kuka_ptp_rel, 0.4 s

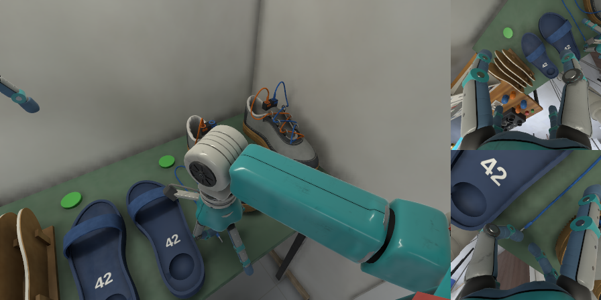R joints -1 -1 -22 92 -1 -92 115, 311 -157 37, 0 0 -100, -4 -100 0, 16, tips 0 -14 111, 96 0 108, 0 15 111, -96 0 109. L joints 74 30 -69 84 -101 89 -23, 479 88 312, 0 0 -100, 0 -100 0, 126, tips 0 73 123, 73 0 123, 0 -73 123, -73 0 123. Torso joints 665. Base. Head -36 44. Camera 142 -48 463, 58 -42 -70, -59 -81 0

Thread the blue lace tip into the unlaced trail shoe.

R: PTP_REL {A1 0.54, A2 -0.06, A3 0.29, A4 -1.42, A5 0.15, A6 0.91, A7 -0.11}
R: GRIP(16.2)
